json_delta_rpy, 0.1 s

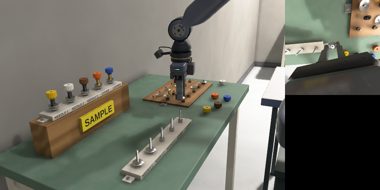R 478 112 77, 0 -1 -100, 21 -98 1, 26. Base. Camera 123 930 410, 50 -80 -35, -86 -51 -5

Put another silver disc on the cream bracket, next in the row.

{"arm": {"position": {"x": -2.7, "y": 23.1, "z": 1.8}, "grip": 0.16}}
